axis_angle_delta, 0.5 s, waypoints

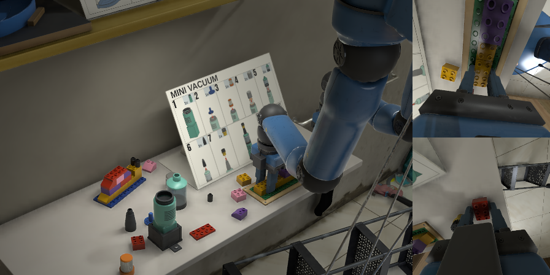R 375 -352 19, 1 0 -100, -38 -92 0, 41. L 408 -57 25, 1 0 -100, -98 21 -1, 30. Base. Camera -319 1255 1132, 49 -68 -54, -80 -60 3

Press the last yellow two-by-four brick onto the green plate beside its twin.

right position: 0.3 -0.1 -0.2; rotation: 0.89 0.46 0.00 0.5; gripper: 1.8
left position: 0.0 0.0 -0.3; rotation: -0.18 0.98 0.05 0.2; gripper: 4.4
base: 0.0 0.0 0.0
